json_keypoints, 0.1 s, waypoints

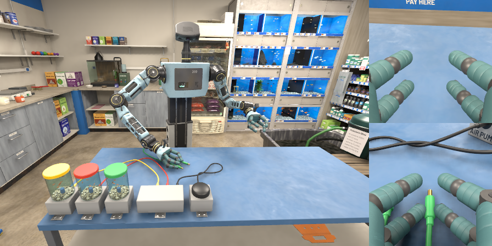R 481 -175 886, 73 61 -32, 64 -77 0, 14, tips 19 -16 131, 19 15 131, -19 11 130, -19 -12 130. L 497 308 1043, 93 -20 -32, -21 -98 0, 36, tips 19 26 131, 19 -26 131, -19 -26 131, -19 26 131. Base. Camera 1227 -386 1411, -89 29 -35, 30 95 1
{"right": {"points": [393.3, -247.8, 925.2, 469.5, -161.8, 886.5, 491.5, -188.2, 886.5], "thumb": [18.6, -15.6, 131.3], "index": [18.6, 15.1, 131.2], "middle": [-18.6, 10.7, 129.7], "ring": [-18.6, -12.3, 130.1]}, "left": {"points": [385.8, 331.7, 1081.6, 491.2, 281.0, 1043.0, 502.7, 335.3, 1043.1], "thumb": [18.6, 25.8, 131.0], "index": [18.6, -25.9, 131.1], "middle": [-18.6, -26.4, 131.1], "ring": [-18.6, 26.4, 131.2]}, "base": [0.0, 0.0, 0.000]}

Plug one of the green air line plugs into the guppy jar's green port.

{"right": {"points": [393.6, -254.3, 956.2, 469.6, -168.5, 916.7, 491.8, -195.2, 916.8], "thumb": [18.6, -15.7, 131.5], "index": [18.6, 15.4, 131.3], "middle": [-19.6, -1.3, 124.7], "ring": [-22.6, -0.2, 125.1]}, "left": {"points": [385.3, 330.0, 1081.4, 491.2, 280.1, 1043.2, 502.4, 334.5, 1043.4], "index": [18.6, -26.0, 131.1], "ring": [-18.6, 26.0, 131.2]}, "base": [-0.1, -0.3, 0.000]}
